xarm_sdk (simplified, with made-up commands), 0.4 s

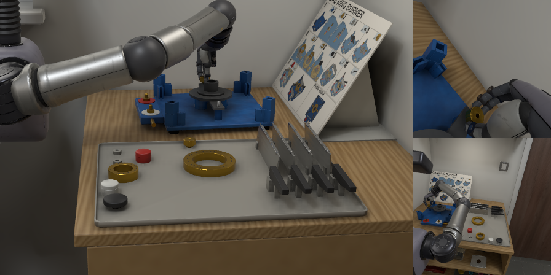R 506 139 73, 0 0 -100, -10 100 0, 18, tips 13 24 104, 20 55 105, 5 55 105, -9 36 47. Base. Camera 290 -1520 549, 12 93 -36, 99 -13 2
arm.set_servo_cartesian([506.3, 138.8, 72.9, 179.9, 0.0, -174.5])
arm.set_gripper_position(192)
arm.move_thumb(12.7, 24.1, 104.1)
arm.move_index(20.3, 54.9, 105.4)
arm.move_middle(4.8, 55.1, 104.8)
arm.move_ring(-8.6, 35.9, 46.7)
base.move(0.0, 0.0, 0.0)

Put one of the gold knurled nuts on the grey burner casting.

arm.set_servo_cartesian([504.9, 139.1, 72.1, 180.5, 0.2, -219.4])
arm.set_gripper_position(39)
arm.move_thumb(13.7, 38.2, 100.1)
arm.move_index(19.0, 46.7, 103.1)
arm.move_middle(5.4, 48.0, 102.8)
arm.move_ring(-8.6, 35.5, 47.4)
